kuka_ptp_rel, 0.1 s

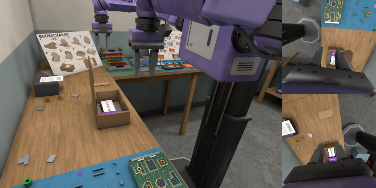R joints 112 63 73 104 -44 -110 -21, 494 -303 262, 0 0 -100, -100 -10 0, 39. L joints 103 48 91 124 -39 -115 27, 387 127 281, 0 0 -100, 100 4 0, 41. Torso joints 796. Base. Camera 530 610 455, -25 -86 -45, -97 24 6

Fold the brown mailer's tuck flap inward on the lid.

R: PTP_REL {A1 0.29, A2 -1.83, A3 -0.37, A4 -0.66, A5 0.34, A6 0.62, A7 3.42}
L: PTP_REL {A1 -1.26, A2 0.14, A3 0.47, A4 -0.87, A5 -1.52, A6 1.08, A7 -1.31}
